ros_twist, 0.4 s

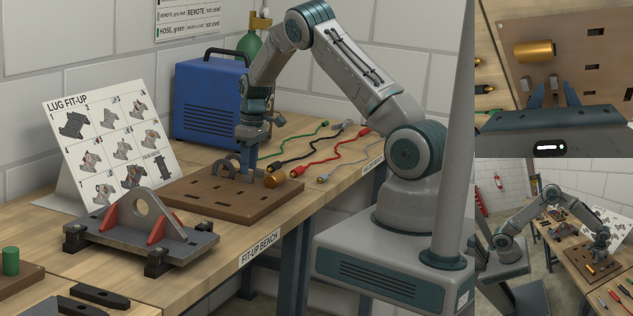R 615 -195 889, 0 0 -100, -15 99 0, 38. Base. Camera -546 1505 1524, 55 -78 -29, -80 -59 6

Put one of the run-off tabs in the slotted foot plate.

twist: {linear: {x: 0.000, y: 0.001, z: -0.058}, angular: {x: 0.00, y: 0.00, z: 0.00}}
gripper: {position: 0.038}
cmd_vel: {linear: {x: 0.000, y: 0.000}, angular: {z: 0.000}}
